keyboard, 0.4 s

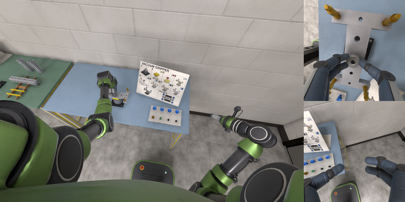R 397 637 276, 23 80 56, 93 -1 -37, 44, tips 0 -31 129, 12 30 131, -12 30 131. L -308 835 593, -1 99 -13, 6 13 99, 21, tips 0 18 144, 12 -20 146, -12 -21 146. Base. Camera 969, 0 85 52, 100 0 0

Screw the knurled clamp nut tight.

R> x1 L> d1 f1 s2 e46 x14
